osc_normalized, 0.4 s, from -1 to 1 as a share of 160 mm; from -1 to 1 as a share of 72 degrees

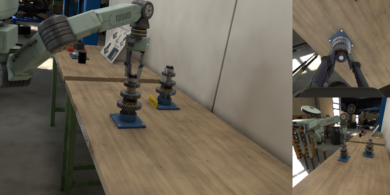R 689 -51 218, 0 0 -100, 87 -49 0, 34. Base. Camera 458 -1205 496, 24 92 -30, 97 -21 14

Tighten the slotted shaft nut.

[0.000, 0.000, 0.000, -0.001, -0.001, -0.005, 0.26, 0.000, 0.000, 0.000]
